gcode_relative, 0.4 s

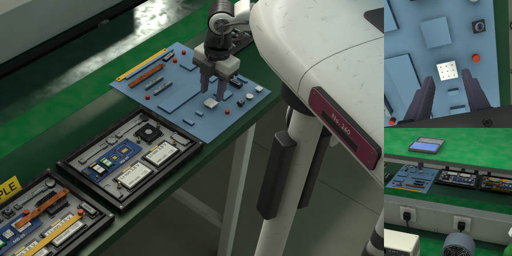R 643 -11 48, 1 0 -100, -91 -42 -1, 39. Base. Camera -419 656 1040, 64 -37 -67, -44 -89 7

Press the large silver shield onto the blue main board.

G91 G1 X0.0 Y-0.3 Z-4.1
